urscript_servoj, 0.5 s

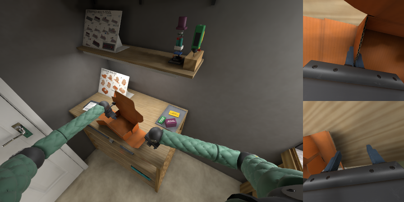R joints 24 37 -61 119 28 -85 114, 560 -78 58, 25 11 -96, -72 -64 -26, 73. L joints 46 32 -61 72 60 -65 -18, 895 217 17, 18 -21 -96, -76 -65 0, 3. Torso joints 946. Base. Camera 140 -16 853, 74 -12 -66, -16 -99 0
servoj([0.4245, 0.6479, -1.0602, 2.0833, 0.4951, -1.4757, 1.9892]) # right
rq_move(85) # right
servoj([0.8057, 0.5620, -1.0653, 1.2560, 1.0426, -1.1379, -0.3097]) # left
rq_move(249) # left
set_torso([0.946])
set_base([0.000, 0.000, 0.0000])

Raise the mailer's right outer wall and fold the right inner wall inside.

servoj([0.3799, 0.6269, -1.0503, 2.0617, 0.2936, -1.2442, 2.0372]) # right
rq_move(83) # right
servoj([0.7993, 0.5561, -1.0706, 1.2440, 1.0403, -1.1293, -0.3169]) # left
rq_move(255) # left
set_torso([0.943])
set_base([0.000, 0.000, -0.0001])
